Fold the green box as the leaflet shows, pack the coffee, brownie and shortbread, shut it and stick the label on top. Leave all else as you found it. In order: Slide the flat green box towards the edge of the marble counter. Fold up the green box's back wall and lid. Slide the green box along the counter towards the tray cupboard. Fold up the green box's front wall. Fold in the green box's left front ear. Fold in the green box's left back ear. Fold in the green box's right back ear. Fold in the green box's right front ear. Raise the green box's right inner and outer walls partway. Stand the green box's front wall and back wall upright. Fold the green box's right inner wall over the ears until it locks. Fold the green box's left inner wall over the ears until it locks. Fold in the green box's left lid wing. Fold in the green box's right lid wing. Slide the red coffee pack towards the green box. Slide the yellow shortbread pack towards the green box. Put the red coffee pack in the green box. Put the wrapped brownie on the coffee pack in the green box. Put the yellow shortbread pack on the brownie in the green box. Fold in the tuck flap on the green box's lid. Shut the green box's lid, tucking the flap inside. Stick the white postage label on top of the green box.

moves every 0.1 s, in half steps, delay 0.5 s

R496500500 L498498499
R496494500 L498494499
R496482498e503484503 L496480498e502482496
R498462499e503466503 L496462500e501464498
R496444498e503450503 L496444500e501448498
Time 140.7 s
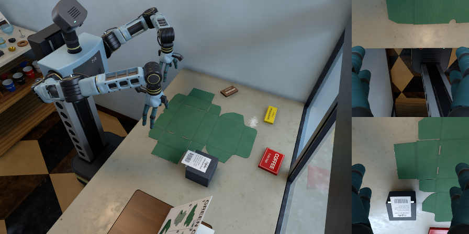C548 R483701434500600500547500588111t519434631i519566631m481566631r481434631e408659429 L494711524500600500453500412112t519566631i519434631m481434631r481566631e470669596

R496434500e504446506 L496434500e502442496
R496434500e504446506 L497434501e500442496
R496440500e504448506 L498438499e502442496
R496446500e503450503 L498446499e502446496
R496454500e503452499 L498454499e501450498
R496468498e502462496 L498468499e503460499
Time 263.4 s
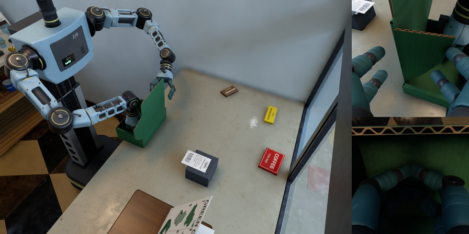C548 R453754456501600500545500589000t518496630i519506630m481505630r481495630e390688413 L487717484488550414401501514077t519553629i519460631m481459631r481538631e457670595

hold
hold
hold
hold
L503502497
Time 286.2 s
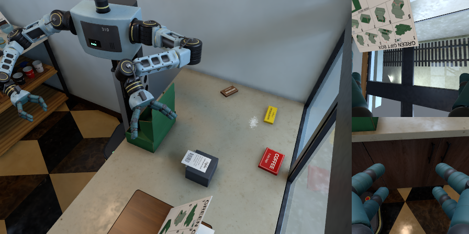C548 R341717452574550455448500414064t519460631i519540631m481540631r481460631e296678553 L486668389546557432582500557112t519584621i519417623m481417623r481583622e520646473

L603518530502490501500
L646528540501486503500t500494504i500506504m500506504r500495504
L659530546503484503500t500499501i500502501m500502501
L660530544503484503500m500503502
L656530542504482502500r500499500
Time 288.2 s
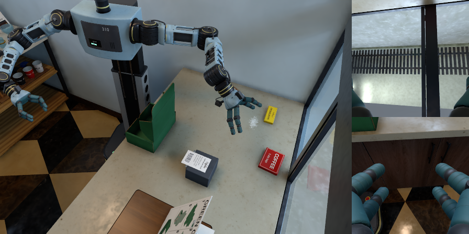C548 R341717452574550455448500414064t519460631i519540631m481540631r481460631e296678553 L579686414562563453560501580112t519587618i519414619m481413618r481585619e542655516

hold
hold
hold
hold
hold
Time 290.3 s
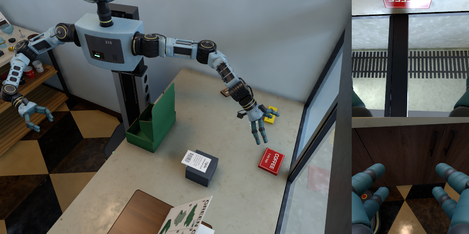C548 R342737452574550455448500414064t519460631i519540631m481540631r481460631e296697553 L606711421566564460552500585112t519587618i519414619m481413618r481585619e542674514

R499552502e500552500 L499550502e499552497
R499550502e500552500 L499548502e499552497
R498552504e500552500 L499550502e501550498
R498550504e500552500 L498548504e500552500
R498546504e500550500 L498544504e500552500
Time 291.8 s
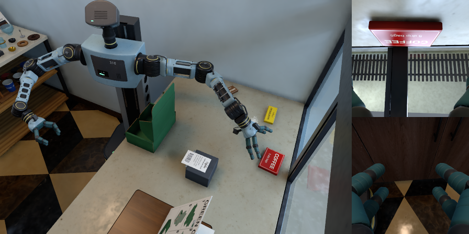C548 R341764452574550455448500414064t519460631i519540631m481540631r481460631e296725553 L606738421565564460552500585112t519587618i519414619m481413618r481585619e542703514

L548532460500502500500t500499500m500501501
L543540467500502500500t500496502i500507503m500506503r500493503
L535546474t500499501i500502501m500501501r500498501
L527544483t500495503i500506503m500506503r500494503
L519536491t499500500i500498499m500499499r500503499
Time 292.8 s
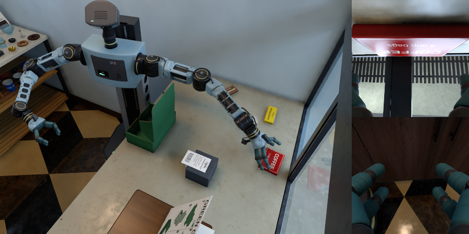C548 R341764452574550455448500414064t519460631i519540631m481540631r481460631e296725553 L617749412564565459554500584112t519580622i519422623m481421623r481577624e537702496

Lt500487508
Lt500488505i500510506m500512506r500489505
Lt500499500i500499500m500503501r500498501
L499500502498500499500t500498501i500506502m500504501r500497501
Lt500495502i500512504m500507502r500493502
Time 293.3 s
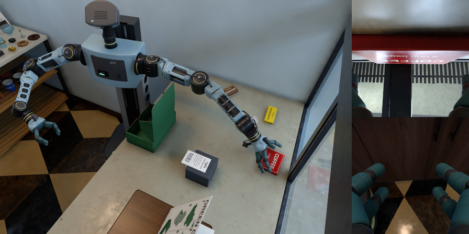C548 R341764452574550455448500414064t519460631i519540631m481540631r481460631e296725553 L618752411564565459554500584112t519579623i519421623m481421623r481579623e535703492

Lt500491503i500515505m500511503r500489503
L497498503i500513505m500509503r500491503
L487500510502496501500t500489505i500515506m500509503r500491503
L472500518501492503500
L450500530502486505500t501490504
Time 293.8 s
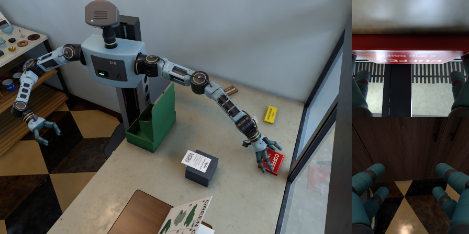C548 R341764452574550455448500414064t519460631i519540631m481540631r481460631e296726553 L618752411564565459554500584112t518571628i519426627m481433630r481567630e535703492

L431500542504480506500
L414500552503474508500
L403500558505470509500
L396500562504468511500e513506560
L395500565504468511500e509510550
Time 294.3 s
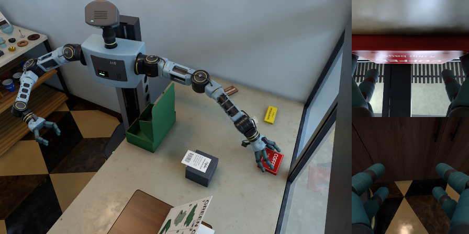C548 R341764452574550455448500414064t519460631i519540631m481540631r481460631e296726553 L617752412565565461552500585112t518569630i519428628m481446634r481554634e536703495

L395500565503468512500
L395500565503468512500
L392500566503468512500
L393500564503466512500
L395500565501466512500
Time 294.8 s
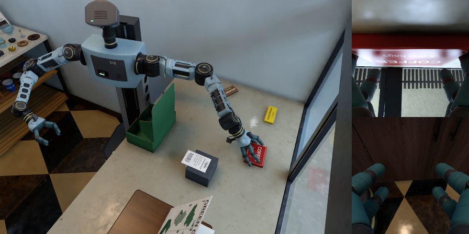C548 R341764452574550455448500414064t519460631i519540631m481540631r481460631e296726553 L599752422567570474536500593112t518568630i519428628m481448635r481552635e541702509

L400500563501468512500
L409500558501472512500e500510511
L420500552501474512500
L435500543500478509500
L451500533501484507500t500492503i500517506
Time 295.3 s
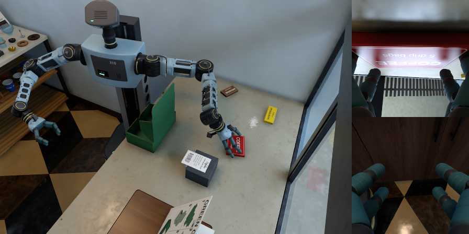C548 R341764452574550455448500414064t519460631i519540631m481540631r481460631e296726553 L577752436565575490514500599112t519568630i519428628m481448635r481552635e542703518

L469500521500490504500
Lt500494502i500512505
Lt500498501i500504502
Lt500501499i500499499m500499500r500501500
Lt500503498i500497498m500496500r500504500
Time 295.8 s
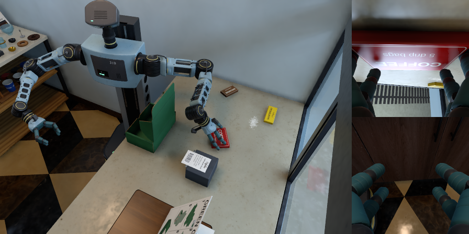C548 R341764452574550455448500414064t519460631i519540631m481540631r481460631e296725553 L558752447560580503494501600112t519568630i519428628m481448635r481552635e542705520

Lt500505497i500495497m500494499r500506499
L499498502t500513491i500487491m500478490r500522490
Lt500509494i500491493m500478489r500522489
Li500498497m500482490r500518490
Li500502501m500490494r500510494
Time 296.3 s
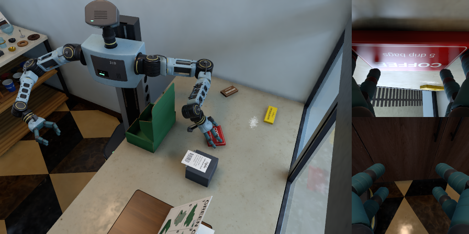C548 R341764452574550455448500414064t519460631i519540631m481540631r481460631e296725553 L555752450559581505490500600112t519570629i519426627m481447635r481553635e542705521

hold
Lm500497498r500503498
hold
hold
L503470503
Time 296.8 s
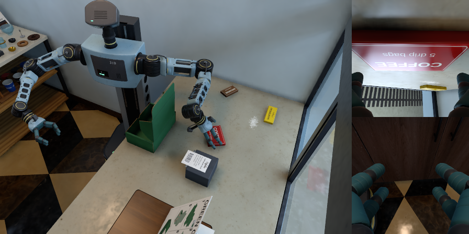C548 R341764452574550455448500414064t519460631i519540631m481540631r481460631e296725553 L555752450559581506490500600112t519580622i519419621m481424624r481576624e542705521

L514446508501498498500t500495504i500506504m500505504r500495504
L551444523502494496500t500489508i500512508m500511508r500489508
L590460539504486491500t500489507i500512507m500511507r500489507
L621478553503482488500t500487505i500511506m500513506r500487506e499504541
L631484560504478486500t500487502i500511503m500513503r500487503e499502537
L635486561505478485500t500491502i500510502m500511502r500489502e498502534
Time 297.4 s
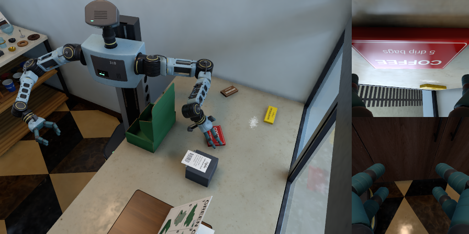C548 R341764452574550455448500414064t519460631i519540631m481540631r481460631e296725553 L555750450559581506490500600112t519580622i519419622m481420622r481580622e542705521

L635486561505478485500t500493501e498498523
L633486561503480484500i500506500m500505500r500495500e499494517
L635486561503478484500i500504501m500504501r500496501e500494504
L635486561503478484500t500494501i500510502m500510502r500490502e501492498
L635486561505478485500t500499500i500503500m500503500r500497500e500496485
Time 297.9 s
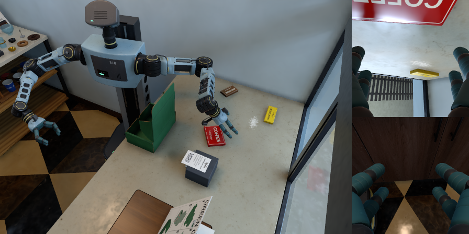C548 R341764452574550455448500414064t519460631i519540631m481540631r481460631e296726553 L575743459562577514479499598109t519561631i519436631m481437631r481562631e542705527

L635486561505480485500t500496501i500507501m500507501r500493501
L626486557505482485500t500503499i500497499m500496499r500504499
L588490543503488488500i500496499
L546492525
L516494509500498496500
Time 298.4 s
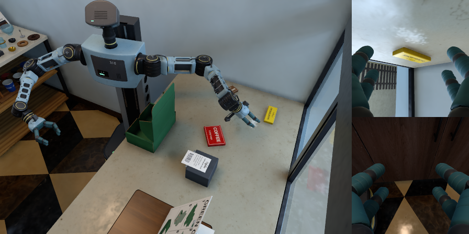C548 R341764452574550455448500414064t519460631i519540631m481540631r481460631e296726553 L604740472566570526464499593091t519554632i519446632m481447632r481553632e542704529

hold
hold
hold
L523506512
L546514525500504500500
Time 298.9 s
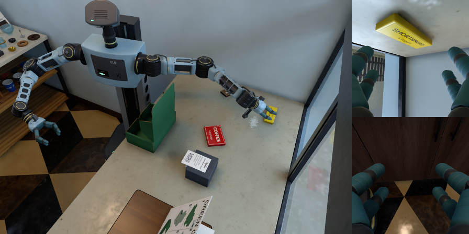C548 R341764452574550455448500414064t519460631i519540631m481540631r481460631e296725553 L623738481568565535454499589095t519556631i519445631m481445632r481555632e542703524

L563522534
L567528536500506500500
L561540531
L548550525t500495500i500505500m500504500r500496500
L530548516
L516540509t500495500
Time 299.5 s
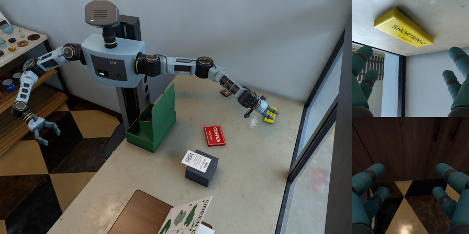C548 R341764452574550455448500414064t519460631i519540631m481540631r481460631e296725553 L627739482568564535454500589096t519556631i519444631m481444631r481555632e542703523

L506522507i500503500m500503500r500498500
Lt500494501i500509501m500509501r500492501
Lt500499500i500501500m500501500r500499500
Lt500495500i500505500m500503500r500497500
Lt500489499i500510499m500509499r500491499
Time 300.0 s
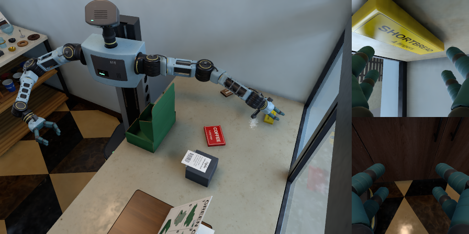C548 R341764452574550455448500414064t519460631i519540631m481540631r481460631e296725553 L639748488569564534457499590089t519553631i519447631m481447631r481553632e542704517

Lt500489500i500511500
Lt500488500i500512500m500510500r500490500
Lt500502500i500498500m500512500r500489500
Lm500512500r500488500
Lm500512500r500488500
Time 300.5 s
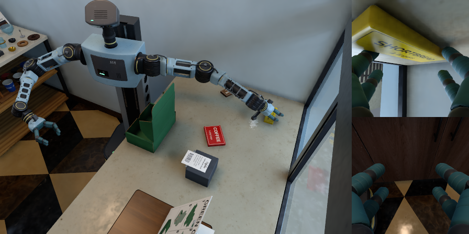C548 R341764452574550455448500414064t519460631i519540631m481540631r481460631e296725553 L640751488569564533457500590079t519548631i519453631m481452632r481549632e542704516

Lt500499500i500501500m500507500
Lt500494500i500508500m500503499r500497499
Lt500495500i500504500m500505500r500495500
Lt500488500i500512500m500504500
Lt500488500i500512500
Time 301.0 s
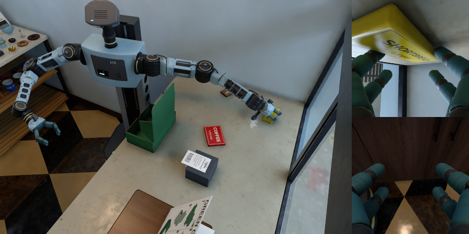C548 R341764452574550455448500414064t519460631i519540631m481540631r481460631e296725553 L640751488569564533457500590064t519540631i519460631m481468631r481533631e542704516

Lt500499499i500502499m500502499r500498499
Lt500499499i500506499m500507498r500493498
Lt500495498i500512497m500511496r500489496
Lt500493499i500512498m500511497r500489497
L497498503t500490499i500514498m500510497r500490497
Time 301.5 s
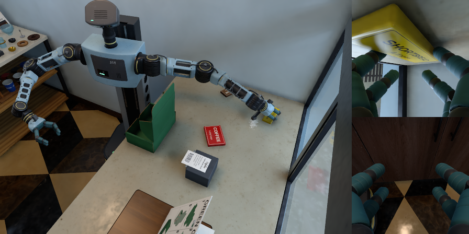C548 R341764452574550455448500414064t519460631i519540631m481540631r481460631e296725553 L640751488569564533457500590056t519535631i519463631m481477631r481524631e542704516

L486500502497502501500
L470500500497504503500t500490499i500514498m500505499r500495499
L445500500498508505500r500498500
L424498499496510509500e497510586
L402498499495512511500e494508593
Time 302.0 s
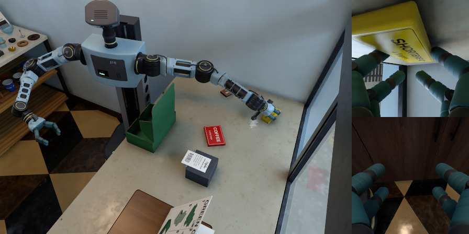C548 R341764452574550455448500414064t519460631i519540631m481540631r481460631e296725553 L640751488569564533457500590049t519533631i519467631m481487628r481514628e542704516

L388498497494514513500e488510593
L379498497496516514500e484504585
L375498495495516515500
L373500496495516517500
L372500494495516517500
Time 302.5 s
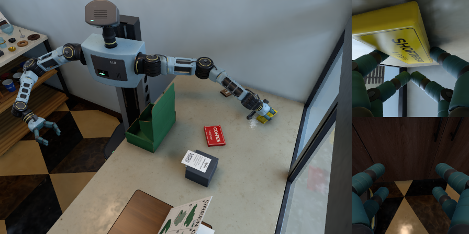C548 R341764452574550455448500414064t519460631i519540631m481540631r481460631e296725553 L632751487569566530460500592048t518531631i519467631m481493627r481508627e542704526

L377500496497514516500
L386500496497514516500e485506539
L406500496498512514500e488510527
L427502496500508511500
L457500499
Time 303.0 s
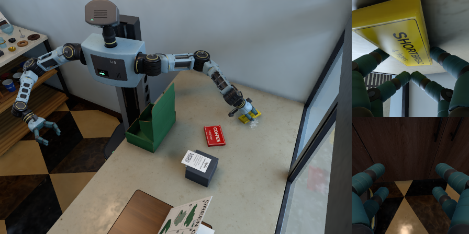C548 R341764452574550455448500414064t519460631i519540631m481540631r481460631e296725553 L608751486565573519471501596048t518531631i519467631m481493627r481508627e539705544

L480502500500502504500t500493499i500511499
L493500501t500498500i500504500m500501500
Lt500501500i500499500m500499500r500501500
Lt500503500i500497500m500497500r500503500
Lt500505500i500495500m500494501r500506501
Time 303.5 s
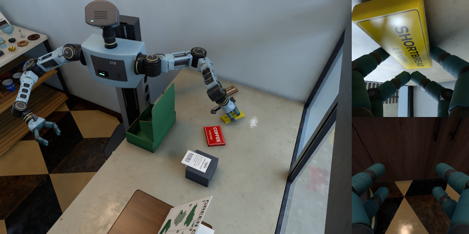C548 R341764452574550455448500414064t519460631i519540631m481540631r481460631e296726553 L585751484559580511481500598047t518531631i519467631m481493627r481508627e536706552

Lt500517500i500483500m500470504r500529504
Lt500515500i500485500m500466504r500533504
Lt500507500i500492500m500472502r500528502
Li500500499m500484500
hold
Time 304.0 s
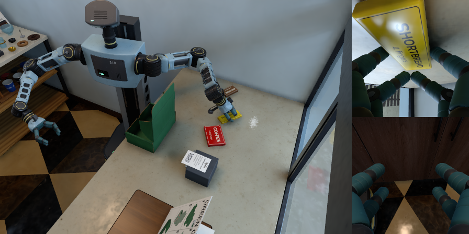C548 R341764452574550455448500414064t519460631i519540631m481540631r481460631e296726553 L583752484558581511482500598051t518533631i519465631m481492627r481509627e536706553

Lm500496500r500504500
Li500501500r500502500
hold
hold
R499496502 L499496502
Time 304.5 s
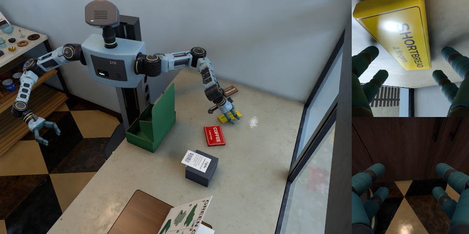C548 R341764452574550455448500414064t519460631i519540631m481540631r481460631e296726553 L583752484558581511482500598078t518547631i519452631m481458631r481542632e536706553

R499490502e500492500 L499490502e499492502
R499478502e500480500 L499478502e499480502
R499466502e500466500 L501466503e499466502
R501454503e500454500 L501454503e500454500
R501442503e500446500 L501442503e500446500
R499432502e497440501 L499432502e500442500
R499438502e498444499 L499438502e500446500
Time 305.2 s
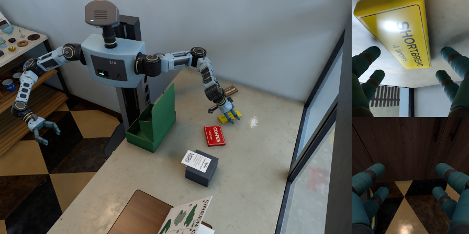C548 R341763452574550455448500414064t519460631i519540631m481540631r481460631e296725553 L583751484558581511482500598076t518546631i519454631m481455631r481545632e536706553

R500442500e500448500 L499444502e500448500
R500448500e500448500 L499446502e500448500
R499450502e500448500 L499448502e500448500
R499448502e500448500 L499448502e500448500
R499446502e500448500 L499446502e500448500
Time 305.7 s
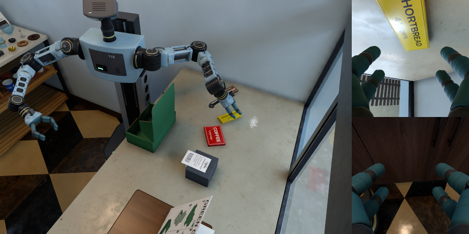C548 R341752452574550455448500414064t519460631i519540631m481540631r481460631e296716553 L583740484558581511482500598076t518546631i519454631m481455631r481545632e536697553

R501446503e500448500 L499448502e500448500
R501448503e500450500 L499450502e500448500
R499452502e500452500 L499452502e500450500
R499454502e500452500 L501452503e500452500
R499452502e500452500 L501450503e500452500
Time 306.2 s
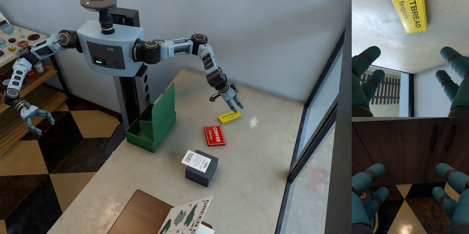C548 R341741452574550455448500414064t519460631i519540631m481540631r481460631e296705553 L583729484558581511482500598076t518546631i519454631m481455631r481545632e536686553

R499452502e500452500 L501452503e500452500
R499450502e500452500 L499450502e500452500
R499452502e500452500 L499452502e500452500
R499450502e500452500 L499450502e500452500
R501450503e500452500 L499450502e500452500
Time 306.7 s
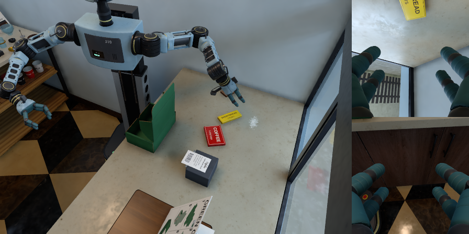C548 R341730452574550455448500414064t519460631i519540631m481540631r481460631e296694553 L583718484558581511482500598076t518546631i519454631m481455631r481545632e536675553

R501450503e500452500 L499450502e500452500
R499452502e500452500 L499452502e500452500
R499456502e501454498 L499456502e500452500
R499466502e503458499 L499466502e500454500
R499478502e503470499 L499478502
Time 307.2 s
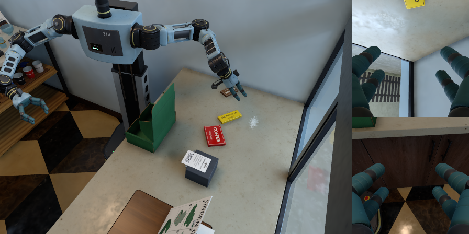C548 R341720452574550455448500414064t519460631i519540631m481540631r481460631e296684553 L583708484558581511482500598076t518546631i519454631m481455631r481545632e536665553

hold
hold
hold
hold
L500498500
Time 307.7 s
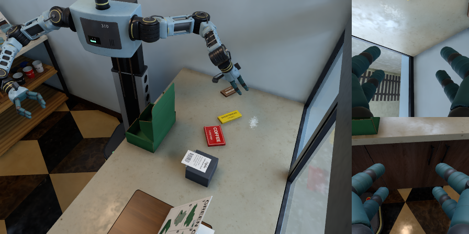C548 R341711452574550455448500414064t519460631i519540631m481540631r481460631e296674553 L583699484558581511482500598076t518546631i519454631m481455631r481545632e536655553

B500500501
L501498498 B501500502
L499498497500502500500 B501499503
L499498493 B501498504
L497498492 B501498505
L498498490500502500500 B502498506
L499498488500504500500 B503498507
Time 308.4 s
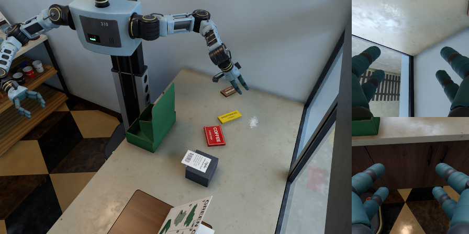C548 R341710452574550455448500414064t519460631i519540631m481540631r481460631e296672553 L583698484558581511481500598076t518546631i519454631m481455631r481545632e536653553

L498498486 B503497508
L496498483498504499500 B503497508
L497498481498506499500 B503497509
L497498481 B503497510
L498500479500506500500 B503496511
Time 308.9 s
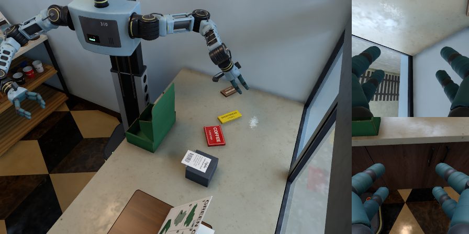C548 R342710450575550457450500413064t519460631i519540631m481540631r481460631e295672550 L583698484558581512481500598076t518546631i519454631m481455631r481545632e535652553

L497500477500506500500 B504496512
L496498474500508500500 B505495513
L495498472500508500500e508504482 B505495514
L494498469500508500500e509506475 B505495515
L495498467500508500500 B505495516
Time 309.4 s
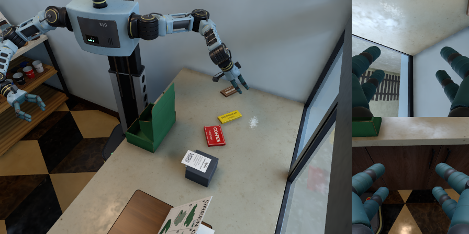C548 R344710446576550459453500412064t519460631i519540631m481540631r481460631e294672545 L583698485558581511481500598076t518546631i519454631m481455631r481545632e535652553

R501498503 L497498468500508500500 B505495516
L496500465498508499500 B505494517
L496498465498508499500 B506494517
L495498463500510500500 B506494518
L494498460500510500500 B507494519
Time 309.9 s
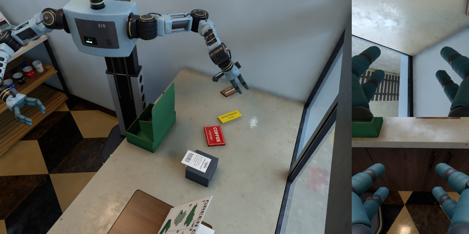C548 R346710441578550463458500409064t519460631i519540631m481540631r481460631e291672537 L583698485558581512481500598076t518546631i519454631m481455631r481545632e534652553

L494500458500510500500 B507493520
L494500458500510500500 B507493520
L493498456500510500500 B507493521
L493498456498512499500e511504470 B507493522
L493498456498512499500 B507492522
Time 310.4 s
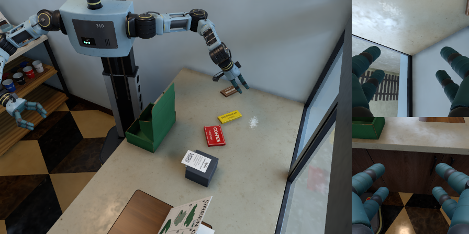C548 R350710434581550468464500407064t519460631i519540631m481540631r481460631e289672526 L583698485558581512481500598076t518546631i519454631m481455631r481545632e532652553

L494498454498512499500 B507492522
L492496453500512500500 B508492523
L493498451500512500500 B508492523
L494500449500512500500 B508492524
L492500448500512500500 B508492524
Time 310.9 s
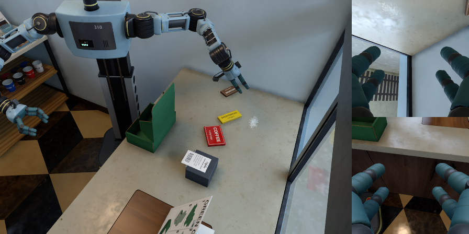C548 R356710426583550475471500404064t519460631i519540631m481540631r481460631e287672514 L583698486558581512481500598076t518546631i519454631m481455631r481545632e531651553

L492498448500512500500 B508492525
L492498448498512499500 B508492525
L492498448498512499500 B509492525
L493498447498514499500 B509491525
L491498446500514500500 B508491525
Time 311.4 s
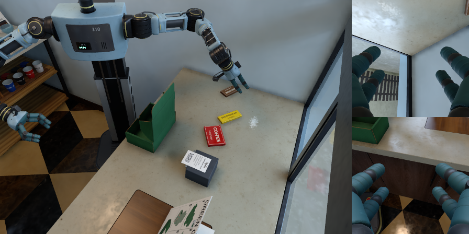C548 R362710418585550482479500402064t519460631i519540631m481540631r481460631e286672499 L583698486558581512480500598076t518546631i519454631m481455631r481546632e528651552

L491498446500514500500 B508491525
L490498448500512500500 B509492525
L493498447500512500500 B509491526
L494500445500514500500 B509491526
L494498445498514499500 B509491526
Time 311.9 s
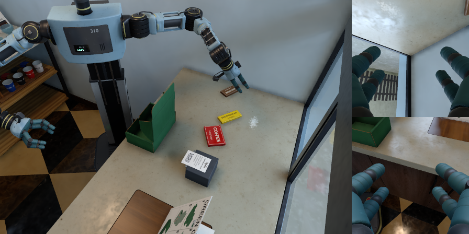C548 R370710409586550490489500401064t519460631i519540631m481540631r481460631e287672484 L583698486558581512480500598076t518546631i519454631m481455631r481546632e526650552

L490498443498514499500 B509492526
L491498446497512501500 B508492526
L493498447499512502500 B508491525
L493498447500514500500 B508491525
L491498446500514500500 B509491525
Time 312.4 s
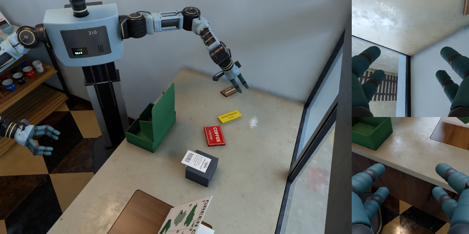C548 R378710402587550498498500400064t519460631i519540631m481540631r481460631e289672468 L583698487558581512480499598076t518546631i519454631m481455631r481546632e523649551

L491498446500514500500 B509492525
L493498447498512499500 B508492525
L493498447498512499500 B508492524
L491498450498512499500 B508492524
L491498450500512500500 B508492524
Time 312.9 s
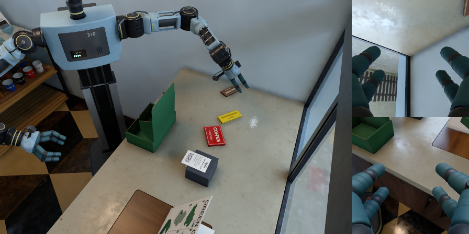C548 R388710395586550507508500400064t519460631i519540631m481540631r481460631e292672452 L583698487557581512480500598076t518546631i519454631m481455631r481546632e520648550

L491498450500512500500 B508492523
L493498451500512500500 B508492522
L493498451500512500500e509496469 B507492522
L492498453500512500500e509494469 B507493522
L492498455500512500500e508494471 B507493522
